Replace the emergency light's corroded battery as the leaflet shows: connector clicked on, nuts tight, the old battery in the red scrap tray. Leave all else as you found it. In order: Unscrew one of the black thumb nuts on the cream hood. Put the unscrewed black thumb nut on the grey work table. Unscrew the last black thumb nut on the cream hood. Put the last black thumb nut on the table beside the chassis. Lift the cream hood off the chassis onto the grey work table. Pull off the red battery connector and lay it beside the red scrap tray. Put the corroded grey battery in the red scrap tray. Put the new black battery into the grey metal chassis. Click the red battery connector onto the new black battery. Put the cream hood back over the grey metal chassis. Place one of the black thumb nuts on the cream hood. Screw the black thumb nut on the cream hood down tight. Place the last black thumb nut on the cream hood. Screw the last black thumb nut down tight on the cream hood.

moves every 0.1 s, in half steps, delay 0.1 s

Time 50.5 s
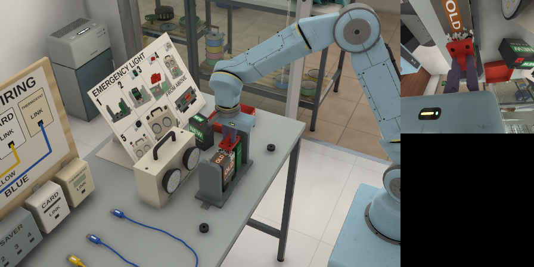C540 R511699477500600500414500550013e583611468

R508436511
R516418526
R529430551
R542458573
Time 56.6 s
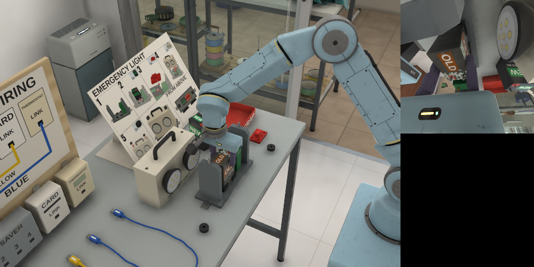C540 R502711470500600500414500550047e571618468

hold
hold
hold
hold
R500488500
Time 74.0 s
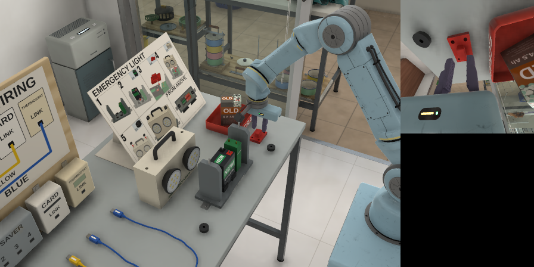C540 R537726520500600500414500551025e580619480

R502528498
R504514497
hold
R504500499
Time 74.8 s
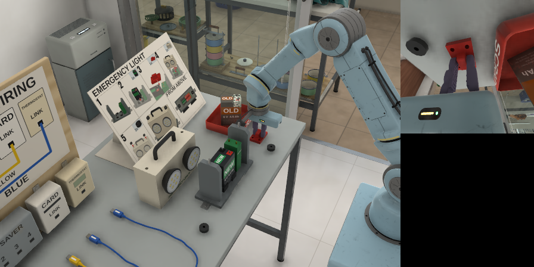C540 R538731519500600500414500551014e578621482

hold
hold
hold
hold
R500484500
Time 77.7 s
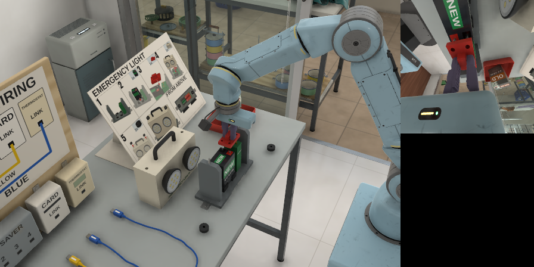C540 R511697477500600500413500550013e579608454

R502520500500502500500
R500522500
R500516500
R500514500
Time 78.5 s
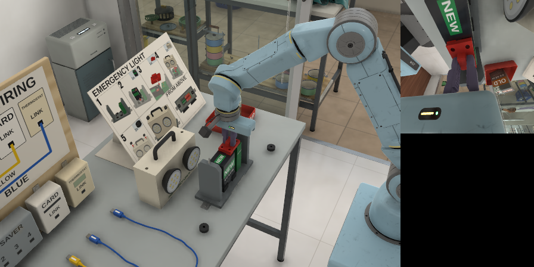C540 R511703477500600500414500551013e577610455

R500518500
R500520500
R500518500500500500500
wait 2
R500508500
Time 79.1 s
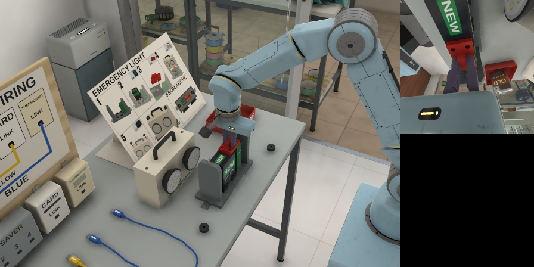C540 R511703477500600500414500551013e577610455

R500498500
R500496500
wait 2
R500496500500500500512
hold
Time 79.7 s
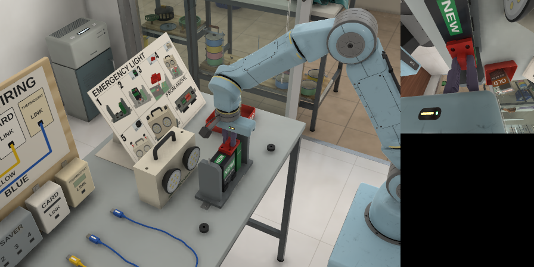C540 R511703477500600500414500551013e577610455

hold
hold
R500494500
R496482503
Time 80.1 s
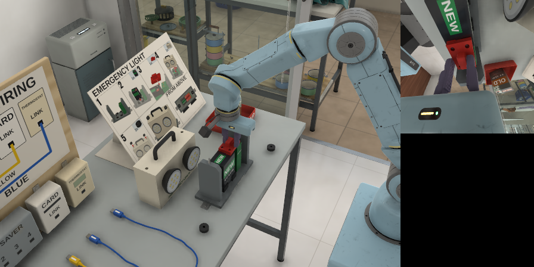C540 R511702477500600500414500551025e577610455

R490462501
R484438498
R463432495500500502500
R434448491503500504500
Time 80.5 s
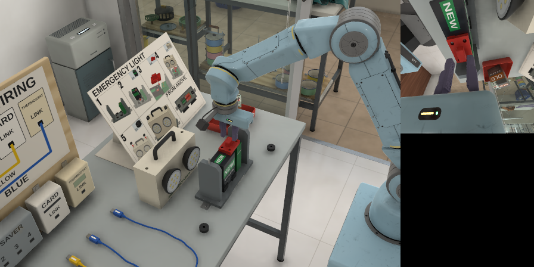C540 R509694477500600500414500551025e578609454

R411474485503500504500
R403486483503500506500
R399488485505500507500e436546504
R399490485505500507500
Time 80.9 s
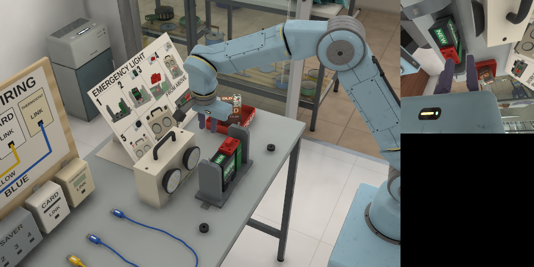C540 R492686475497600502414497551025e569614453

R403490485503500508500
R407490484
R423492486
R444496489502498502500
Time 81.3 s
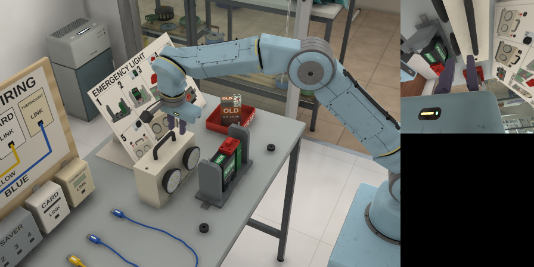C540 R471683472493600504414492551025e554627453

R469498496
R488500500500500502500
hold
hold
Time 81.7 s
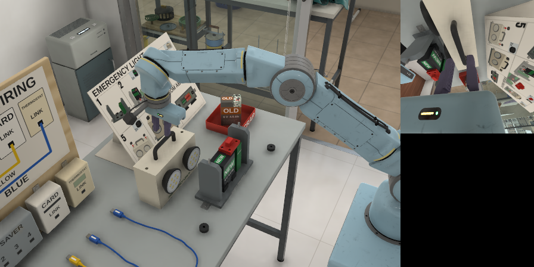C540 R463683470492600505414491551025e547635452

R504516503
R507532507500502500500
R505540505
R502544502
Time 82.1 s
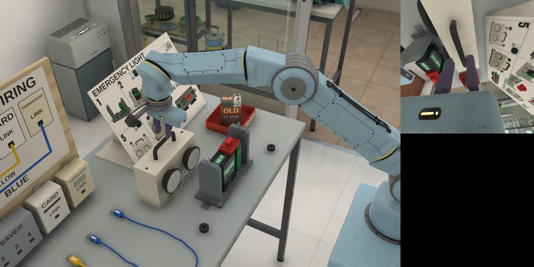C540 R464686471492600505414491551025e547634452

R502542500
R502532500
R504518499
R504506497
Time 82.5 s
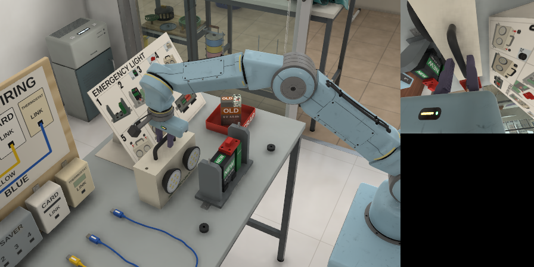C540 R464695471492600505415491551025e547634453

R504500497
hold
hold
R500500500500500500475
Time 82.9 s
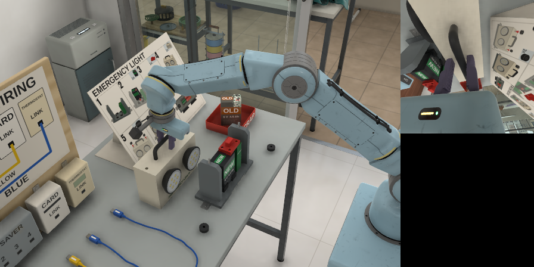C540 R465695471492600505415490551025e548633453

hold
hold
hold
hold
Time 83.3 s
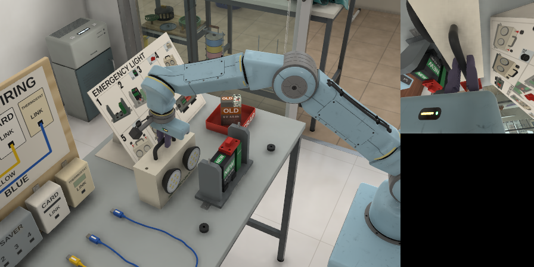C540 R465695471492600505415490551012e548633453

hold
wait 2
R500490500
R500476500
R500448500
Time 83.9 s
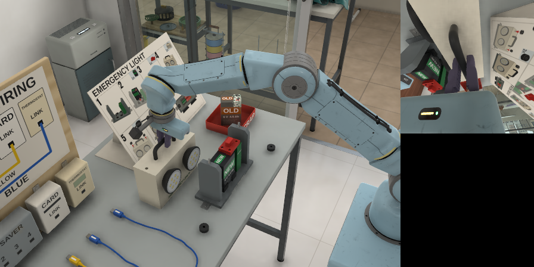C540 R465695471492600505415490551011e548633453

R500426500
R502406500
R506396499
R514392498500498502500
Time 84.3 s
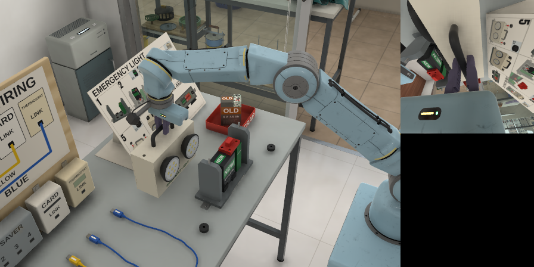C540 R465681471492600505415491551011e548632451

R524396499
R544402500
R561414500500500500500
R579436500
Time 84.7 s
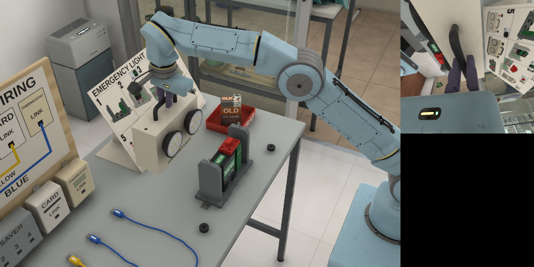C540 R470659471491599505414490550011e552628450

R591456500
R599476499e606422494
R601492499
R593504500
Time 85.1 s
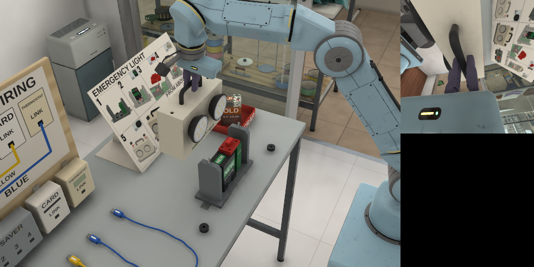C540 R489649471491599505414489550011e571612448

R581508499
R559508500
R536504499
R518500500
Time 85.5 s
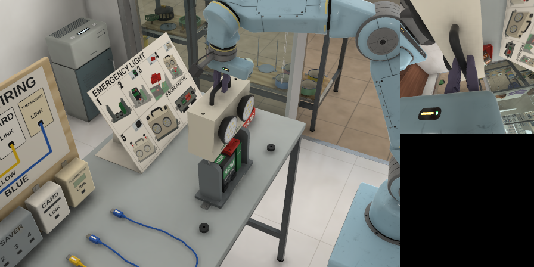C540 R506651470491599505414490550011e589602445

hold
hold
hold
R500512498
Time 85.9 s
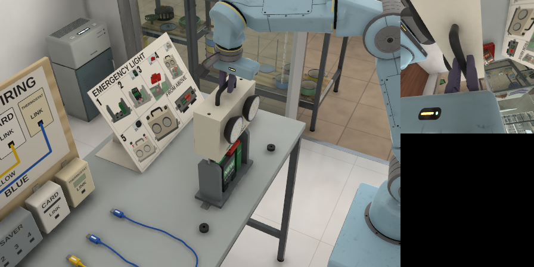C540 R509651470491599505414490550011e591602444

R502524498
R502534498
R502536498
R500540500
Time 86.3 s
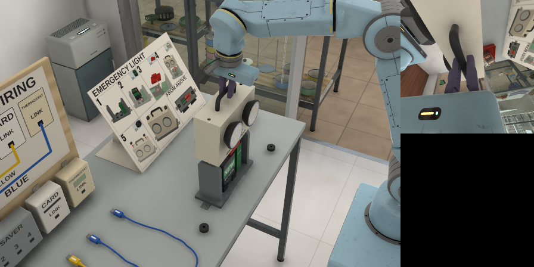C540 R509656470491599505414490550011e591601444

R500544502
R496556503
R495566505
R495570505
